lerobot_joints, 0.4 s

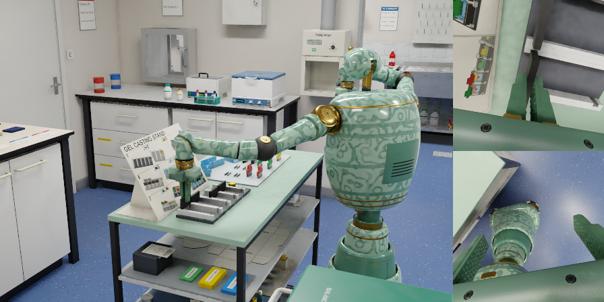R joints 119 51 -90 115 -112 123 -156, 409 -216 237, 0 0 -100, 0 -100 0, 110. L joints 143 109 -111 48 106 -121 -73, 143 807 65, 0 0 -100, -81 -58 0, 7. Torso joints 328. Base. Camera -1421 1541 741, 83 -48 -28, -50 -86 0
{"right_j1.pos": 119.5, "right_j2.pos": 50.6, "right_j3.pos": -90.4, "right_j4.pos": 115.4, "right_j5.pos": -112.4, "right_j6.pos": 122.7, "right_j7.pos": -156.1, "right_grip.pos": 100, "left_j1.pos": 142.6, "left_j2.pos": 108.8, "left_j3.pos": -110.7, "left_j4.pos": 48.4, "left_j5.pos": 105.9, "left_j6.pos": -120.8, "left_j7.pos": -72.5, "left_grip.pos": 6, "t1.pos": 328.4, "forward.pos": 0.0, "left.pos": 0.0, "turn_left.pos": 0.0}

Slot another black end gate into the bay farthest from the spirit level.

{"right_j1.pos": 119.5, "right_j2.pos": 50.6, "right_j3.pos": -90.4, "right_j4.pos": 115.4, "right_j5.pos": -112.4, "right_j6.pos": 122.7, "right_j7.pos": -156.1, "right_grip.pos": 100, "left_j1.pos": 143.1, "left_j2.pos": 109.0, "left_j3.pos": -112.9, "left_j4.pos": 47.9, "left_j5.pos": 105.5, "left_j6.pos": -118.3, "left_j7.pos": -73.8, "left_grip.pos": 0, "t1.pos": 328.4, "forward.pos": 0.1, "left.pos": 0.1, "turn_left.pos": 0.0}
